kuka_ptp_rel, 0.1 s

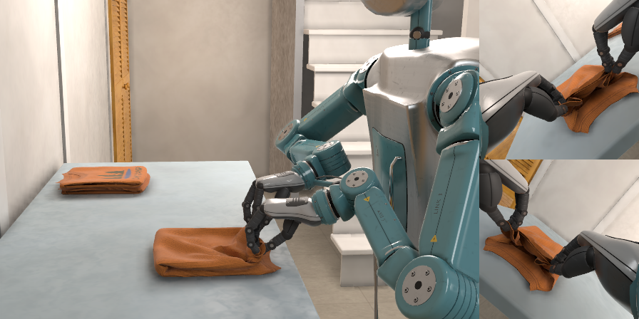R joints 54 42 -93 144 -24 -88 89, 401 -77 831, 43 20 -88, 88 12 46, 0, tips 16 39 125, 21 52 126, 5 50 126. L joints 34 35 -72 142 -26 -83 71, 406 59 832, 43 -20 -88, -88 12 -46, 0, tips 15 -40 123, 20 -55 125, 4 -54 124. Torso joints 222. Base. Camera 539 1158 1247, -8 -97 -22, -100 8 1

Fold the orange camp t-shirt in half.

R: PTP_REL {A1 -0.74, A2 0.10, A3 -0.56, A4 0.04, A5 -1.36, A6 -0.01, A7 0.22}
L: PTP_REL {A1 -0.68, A2 0.05, A3 -0.56, A4 -0.14, A5 -1.32, A6 0.30, A7 0.32}
